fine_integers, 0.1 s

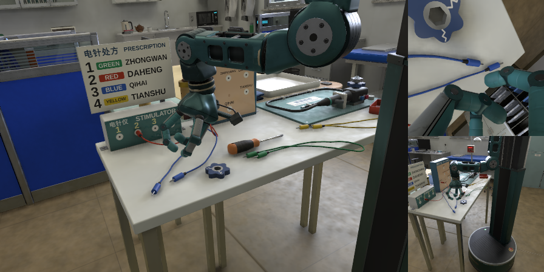R 353 -102 53, 37 40 -84, 58 61 54, 31, tips 0 29 107, 19 11 137, -19 11 137. Base. Camera 231 481 348, 11 -92 -39, -99 -8 -7
35289,-10239,5317,10413,26322,7771,3148,0,2854,10681,1865,1077,13654,-1909,1102,13653,0,0,0

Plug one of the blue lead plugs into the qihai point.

35293,-10246,5111,10521,26258,7753,3141,0,2954,10681,1866,1051,13660,-1893,1108,13660,2,0,0
